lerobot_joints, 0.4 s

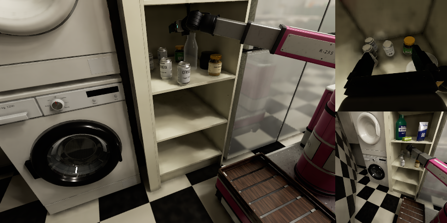R joints 45 101 109 109 -61 -52 62, 470 -701 1020, 0 -97 -26, -100 0 0, 94. Camera 926 292 1136, -29 -80 -52, -93 37 -4
{"j1.pos": 44.6, "j2.pos": 101.2, "j3.pos": 109.5, "j4.pos": 109.5, "j5.pos": -60.8, "j6.pos": -51.7, "j7.pos": 62.4, "grip.pos": 100}

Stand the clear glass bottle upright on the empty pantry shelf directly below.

{"j1.pos": 46.0, "j2.pos": 101.9, "j3.pos": 94.7, "j4.pos": 94.7, "j5.pos": -60.5, "j6.pos": -50.4, "j7.pos": 61.7, "grip.pos": 100}
